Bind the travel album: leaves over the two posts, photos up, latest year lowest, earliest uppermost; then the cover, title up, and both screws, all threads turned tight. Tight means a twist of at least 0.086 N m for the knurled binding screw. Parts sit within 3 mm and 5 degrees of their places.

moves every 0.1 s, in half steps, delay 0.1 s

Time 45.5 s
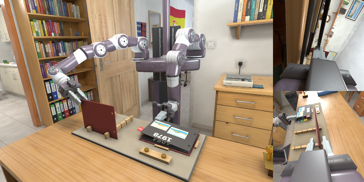C516 R434564430569556455445500417015e442506493 L521591425447499415509401495001e553524477

L497508497
L494506493
L494504495
L496502501
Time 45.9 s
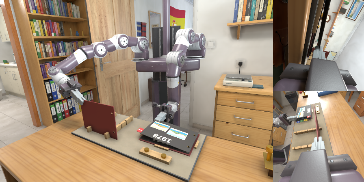C516 R434565430569556455445500416004e442506493 L520592425447499415509400495001e553525477

L499502502
L499502502
L498504501
L498506499
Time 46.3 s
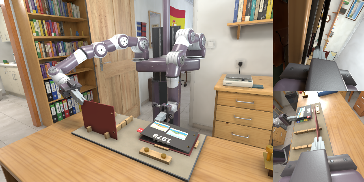C516 R434565430569556455445500417004e442506493 L520592425447499415509401495001e553525477

hold
hold
hold
L498502499500500500512
hold
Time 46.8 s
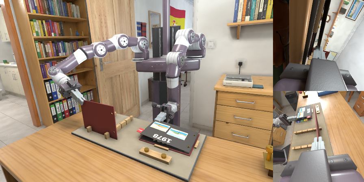C516 R434565430569556455445500417004e442506493 L520592425447499415509400495001e553525477

hold
hold
R493496496 L494504500
R494478495 L490502503
R502452491 L481500512
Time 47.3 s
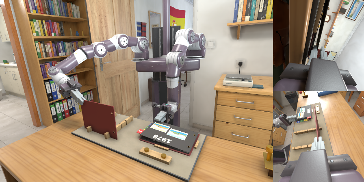C516 R434564430569556455445500417004e442505493 L520592425447499415509400496013e553525477

R514426483 L467500522
R531404472 L460494526
R552388458 L462482526
R570382448 L470454519498504501500
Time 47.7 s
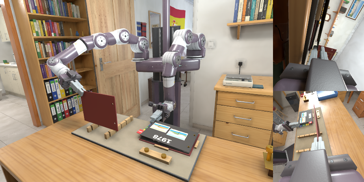C516 R438550427569557454445500417004e445491492 L514591429447499415509400496013e548524482

R576380446 L478422511492508502500
R569394451502500493500 L482390503483518505517
R558420462510504485500 L482368503474530510500
R544456472521508473500 L481354506468538512500
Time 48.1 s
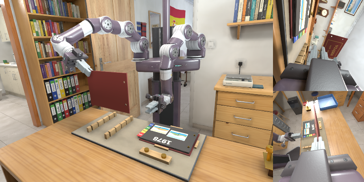C516 R453526417569557455445501417004e455471489 L510576433442494419510401501030e546512482

R532486482534512461500 L481344506464542513500
R526504490540516453500 L483358507464538513500
R522510491540516453500 L489394505472530510500
R522510491538516453500 L493438504483520507500
